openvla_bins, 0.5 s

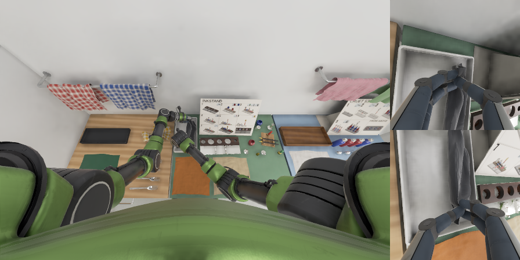R -69 85 948, 36 12 93, 93 -17 -34, 0, tips 0 8 139, 12 16 145, -12 17 145. L -60 -77 1028, 35 11 93, 93 -16 -33, 0, tips 0 6 141, 12 -3 144, -12 -2 144. Base. Head 0 63. Camera 959, 0 -46 -89

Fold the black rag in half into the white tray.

125 129 130 128 128 128 0 128 128 128 128 128 128 128 128 128 124 129 130 128 128 128 0 128 128 128 128 128 128 128 128 128 128 128 128 128 128
